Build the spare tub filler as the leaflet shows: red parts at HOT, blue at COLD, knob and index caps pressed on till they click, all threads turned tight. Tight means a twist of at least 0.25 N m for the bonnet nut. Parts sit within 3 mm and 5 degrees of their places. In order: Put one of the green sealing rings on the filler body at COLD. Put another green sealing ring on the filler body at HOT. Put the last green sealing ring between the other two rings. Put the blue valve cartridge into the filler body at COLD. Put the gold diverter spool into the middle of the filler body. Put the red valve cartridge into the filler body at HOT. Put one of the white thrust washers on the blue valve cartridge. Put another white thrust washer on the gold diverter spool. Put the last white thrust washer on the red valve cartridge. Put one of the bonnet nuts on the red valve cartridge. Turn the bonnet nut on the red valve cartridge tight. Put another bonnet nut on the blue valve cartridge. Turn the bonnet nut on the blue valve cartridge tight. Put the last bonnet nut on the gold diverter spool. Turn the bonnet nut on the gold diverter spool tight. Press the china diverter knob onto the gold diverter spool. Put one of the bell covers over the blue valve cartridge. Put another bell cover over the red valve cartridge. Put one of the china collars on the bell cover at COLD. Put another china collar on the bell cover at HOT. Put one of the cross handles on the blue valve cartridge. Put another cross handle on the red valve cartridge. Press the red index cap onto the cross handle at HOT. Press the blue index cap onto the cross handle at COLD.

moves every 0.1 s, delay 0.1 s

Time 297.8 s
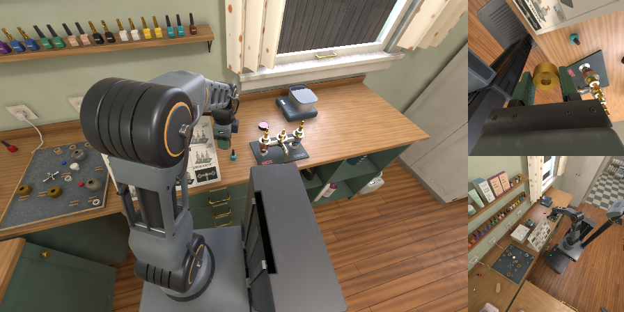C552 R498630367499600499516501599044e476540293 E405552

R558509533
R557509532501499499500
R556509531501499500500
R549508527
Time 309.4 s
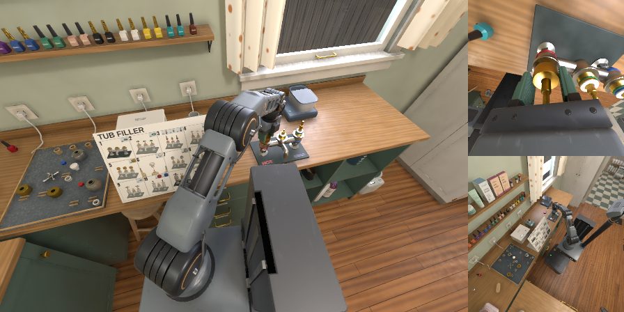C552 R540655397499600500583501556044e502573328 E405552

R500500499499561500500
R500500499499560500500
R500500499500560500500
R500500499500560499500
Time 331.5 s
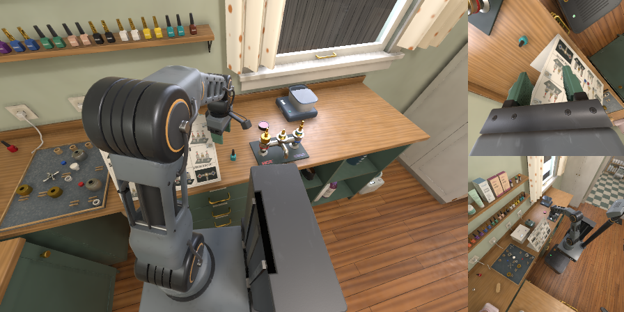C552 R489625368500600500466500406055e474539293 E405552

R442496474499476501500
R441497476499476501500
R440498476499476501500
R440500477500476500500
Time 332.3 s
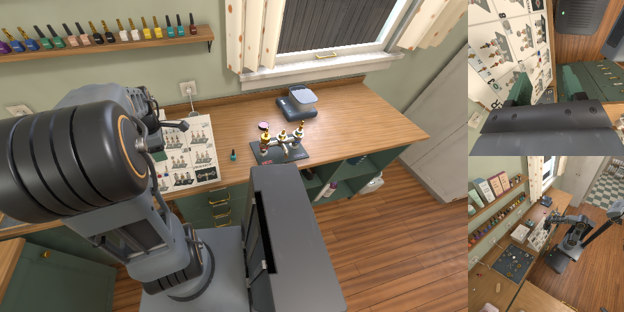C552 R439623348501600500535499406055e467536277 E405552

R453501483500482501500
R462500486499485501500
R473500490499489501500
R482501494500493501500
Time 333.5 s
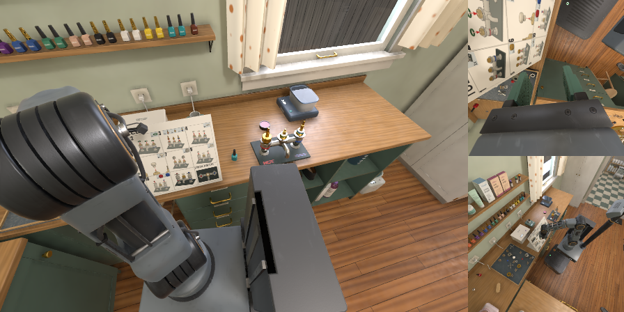C552 R414623338500600500564500423055e463537279 E405552

B549500499
B557500499
B562500498
B564500498
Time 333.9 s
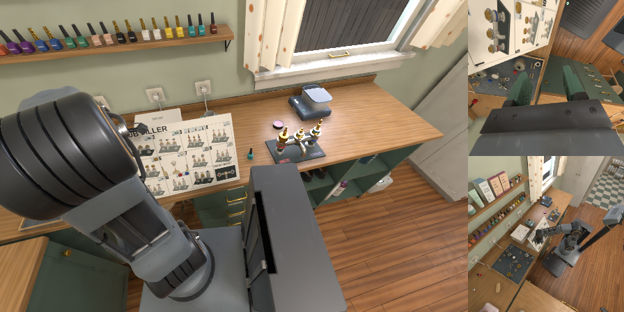C552 R415623338500600500564500423055e466537279 E405552

B563500498
B558500499
B551500499
B541500499
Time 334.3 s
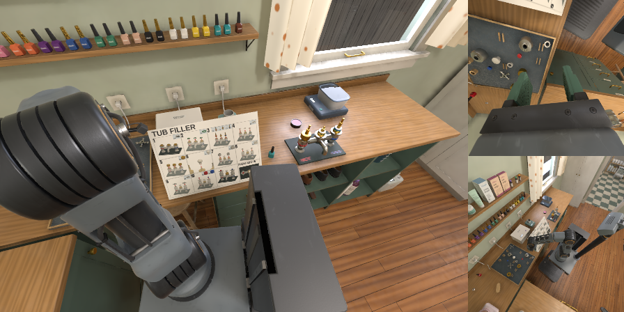C552 R415624338500600500564500423055e465537279 E405552

B530500499
B517500499
hold
hold
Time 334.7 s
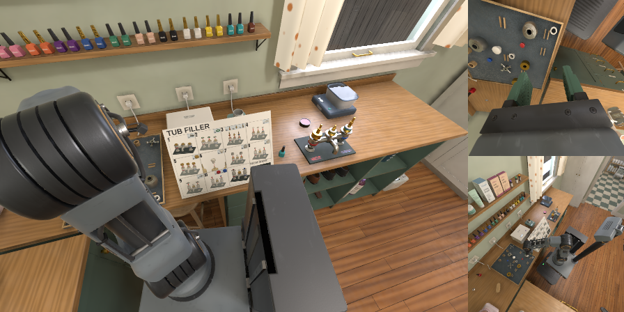C552 R415624339500600500564500423055e463537279 E405552

hold
hold
hold
hold
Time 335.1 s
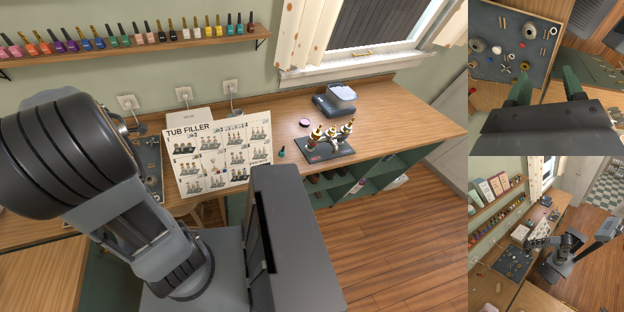C552 R415623338500600500564500423055e462537279 E405552

R493504501500496500500
R484509502500491500500
R473517504500484500500
R464522505500480500500
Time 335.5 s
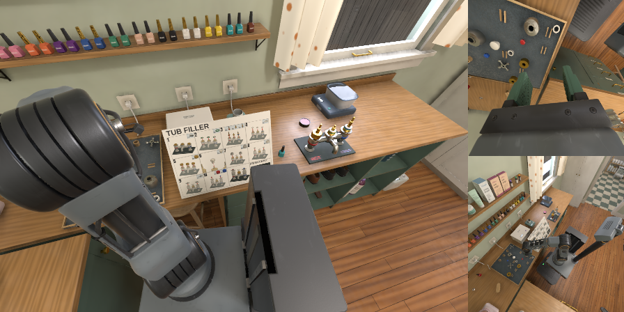C552 R410626339500600500570500429055e460537281 E405552

R459526505500477500500
R456528505500476500500
R454530506500476501500
R452532506500475501500
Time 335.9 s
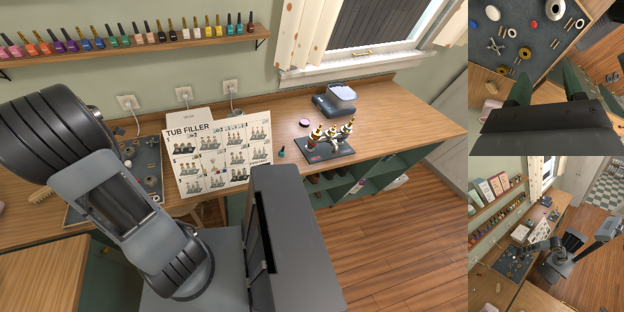C552 R393637341501600500590499457055e447542291 E405552

R451533506500475500500
R450534506500475500500
R454532506500476501500
R459527505500476501500
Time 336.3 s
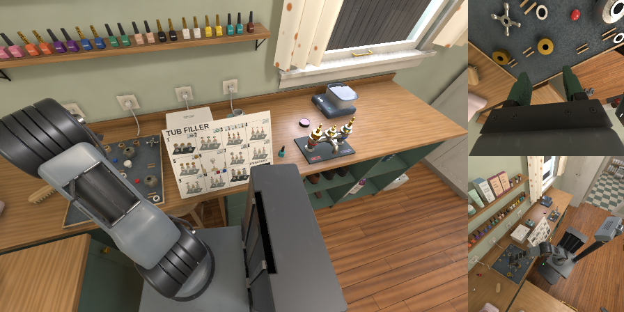C552 R372652344501600499600499492055e430554300 E405552

R464522504500476501500
R469518504500476501500
R473515504500475501500
R476512503500475500500
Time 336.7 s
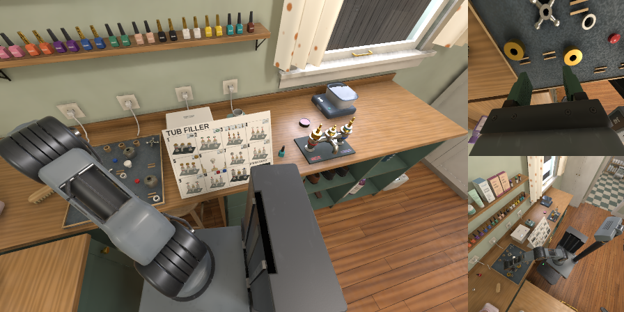C552 R359660346501600499597499523055e418566305 E405552

R479510503500476500500
R481508502500476500500
R483508502500476501500
R483509502500476501500
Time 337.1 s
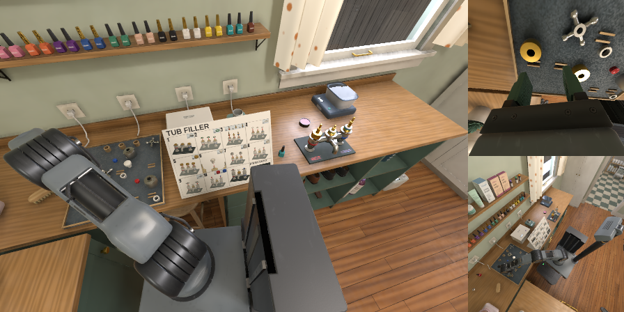C552 R349665347501600499580500560055e412575306 E405552

R483512502500476500500
R484514502500478500500
R489515501500485501500
R495513500500492501500
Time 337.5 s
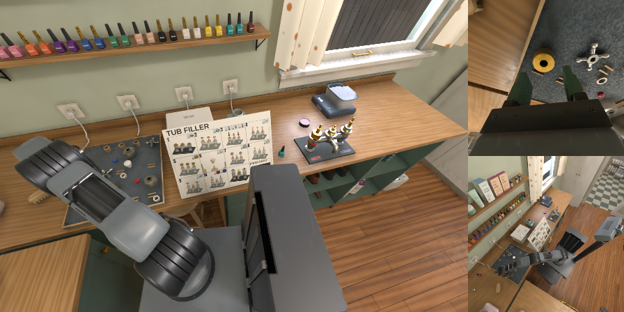C552 R342670348501600499556500583055e408585308 E405552

R498507500
R499502500501499500500
hold
hold
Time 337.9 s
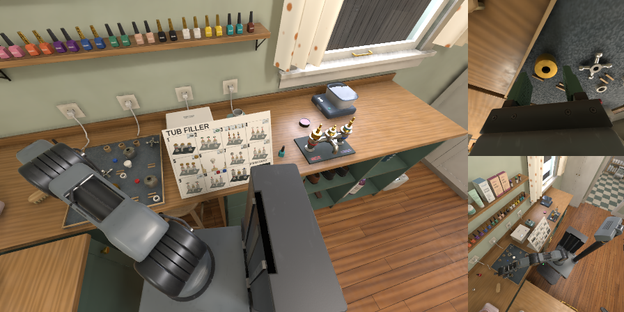C552 R341673348501600500552500585055e406588308 E405552

hold
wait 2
R499508501
R499516501499500500500
R500519501
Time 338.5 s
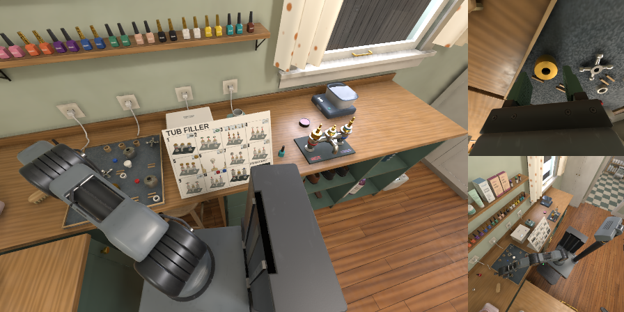C552 R341675348501600500552500585055e406588308 E405552

R500515500
R500508500
hold
R500500500
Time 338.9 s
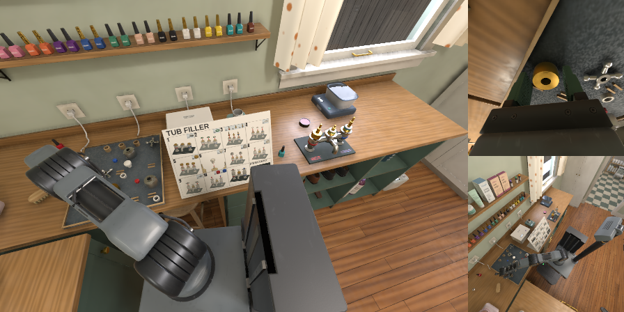C552 R341680349501600499552501585055e405593309 E405552

R501500500500500500460
R500500500500500500460
R500500500500500500460
R500500499500500500460
R500500499500500500460
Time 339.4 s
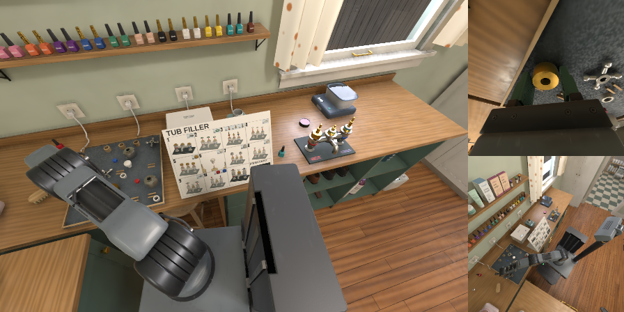C552 R341680349501600499552501585044e405593309 E405552

R500500500500500500490
R500500500500500500490
R500500500500500500490
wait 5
R503492500
R509484500
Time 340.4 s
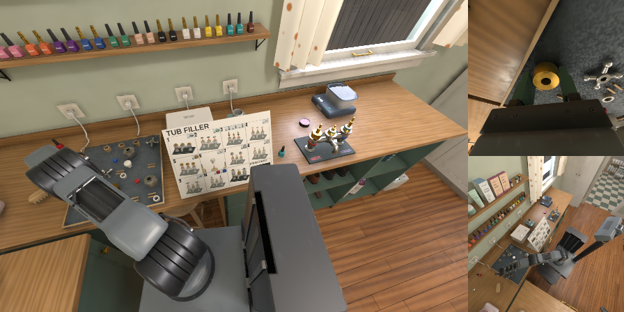C552 R341680348501600499552501585044e405593309 E405552

R524475499500499500500
R539472498500497500500
R550468497500497500500
R554466497500497500500
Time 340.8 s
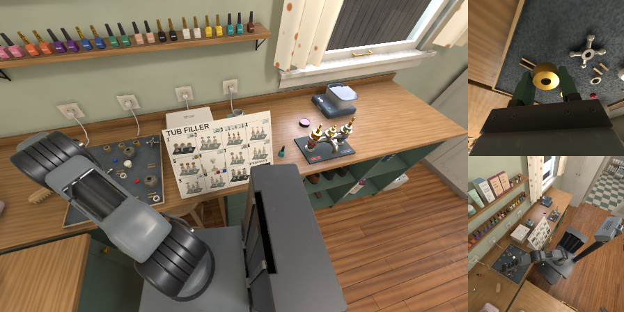C552 R353670348500600499550501587044e411578308 E405552

R555465497500496499500
R555466497500496499500
R556466497499497499500
R556465496499497499500
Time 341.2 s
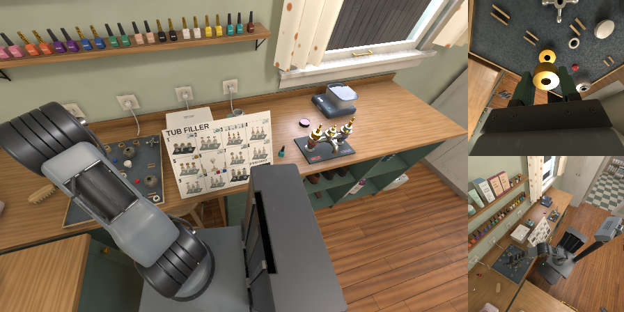C552 R376655346500600500545500589044e427557303 E405552

R556465496500496499500
R556466497500496499500
R556466497500497499500
R555466497499497499500
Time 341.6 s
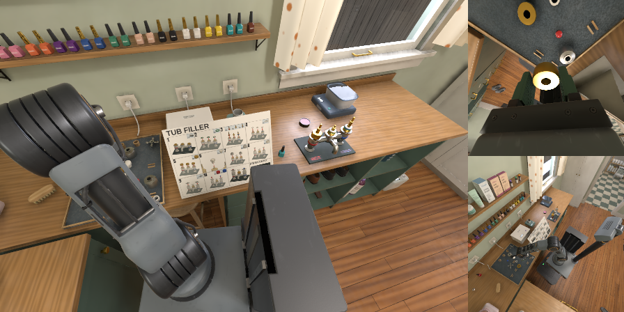C552 R400641344500600499541501591044e445544295 E405552

R554466497499496499500
R552468497500496499500
R545472498
R537477498500498500500
